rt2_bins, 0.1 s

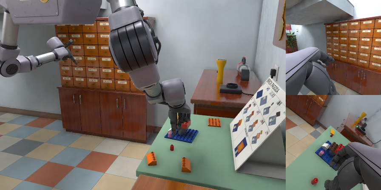R 203 -381 94, 2 -1 -100, 99 13 2, 33, tips 15 22 124, 22 69 125, 5 69 125, -11 40 66, -27 37 60. L 511 436 294, 66 -10 -75, -47 -83 -30, 96, tips 15 12 123, 26 -105 124, 5 -106 125, -16 -106 122, -40 -102 103. Base. Camera -622 -661 496, 85 44 -29, 46 -89 -1

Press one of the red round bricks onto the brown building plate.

0 124 127 122 129 128 129 209 129 140 126 127 121 126 128 122 126 128 128 126 128 128 127 128 128 128 128 128 128 0 128 128 128 128 128 128 128 128 128 128 128 128 128 128 128 128 128 128
